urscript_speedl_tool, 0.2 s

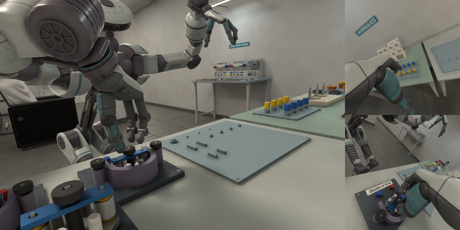R -110 148 431, 2 100 0, 41 -1 91, 35, tips 21 30 153, 34 85 154, 9 85 154. L 247 -107 1103, 0 100 0, -83 0 55, 119, tips 22 14 152, 30 -130 154, 6 -130 154. Camera 241, -2 23 97, 100 7 0

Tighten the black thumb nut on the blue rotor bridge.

speedl(in_tool([0.012, -0.001, -0.004, 0.05, 0.02, -1.30]), a=5) # right
rq_move(182) # right
set_thumb([0.000, 0.000, 0.000]) # right
set_index([0.000, 0.000, 0.000]) # right
set_middle([0.000, 0.000, 0.000]) # right
speedl(in_tool([-0.002, 0.001, 0.000, 0.00, 0.00, 0.00]), a=5) # left
rq_move(0) # left
set_thumb([0.000, 0.000, 0.000]) # left
set_index([0.000, 0.000, 0.000]) # left
set_middle([0.000, 0.000, 0.000]) # left
